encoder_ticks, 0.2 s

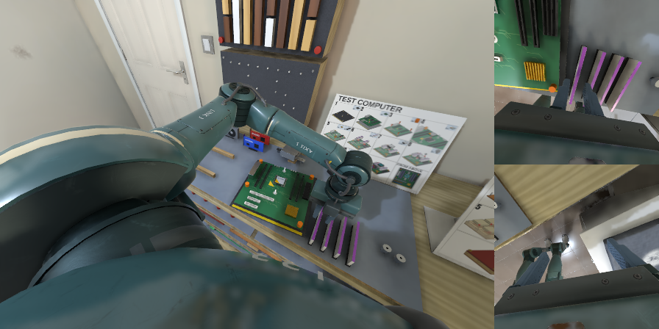R joints 109 83 -103 118 -85 94 -145, 362 -380 216, 0 0 -100, 0 -100 0, 110. L joints 87 28 -104 103 -97 76 -89, 420 79 85, 0 0 -100, 26 -97 0, 26. Torso joints 434. Base. Head 46 44. Camera 86 59 545, 50 51 -70, 72 -69 0
3285,2995,874,3391,1076,3115,395,110,3034,2363,869,3221,949,2914,1040,26,434,0,0,2048,2573,2553

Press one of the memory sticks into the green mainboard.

3285,2995,874,3391,1075,3115,395,110,3027,2362,866,3217,942,2908,1040,26,434,0,0,2048,2571,2553
